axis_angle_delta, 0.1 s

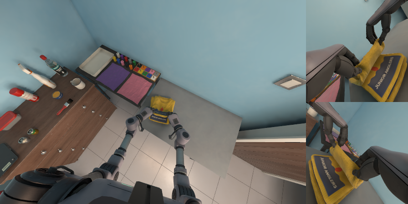R 441 -61 142, 45 26 -85, 67 53 52, 2, tips 17 42 123, 21 59 127, 5 58 126, -11 50 122, -29 50 110. L 440 76 142, 45 -26 -85, -68 52 -52, 1, tips 17 -42 124, 21 -59 127, 5 -57 126, -11 -50 122, -29 -50 109. Base. Camera 214 14 991, 35 9 -93, 25 -97 0

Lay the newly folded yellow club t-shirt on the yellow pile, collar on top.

right position: -0.9 0.0 -0.9; rotation: -0.23 -0.87 0.43 0.9; gripper: 0.0; thumb: 0.1 1.7 -0.7; index: -0.1 -1.6 -0.6; middle: 0.0 -0.8 -0.4; ring: 0.0 -0.1 0.0; little: 0.0 0.0 0.0
left position: -0.9 0.1 -0.9; rotation: 0.28 -0.96 0.03 0.9; gripper: 0.0; thumb: 0.0 -1.7 -0.7; index: -0.1 1.6 -0.6; middle: 0.0 0.8 -0.4; ring: 0.0 0.1 0.0; little: 0.0 0.0 0.0
base: 0.0 0.0 0.0
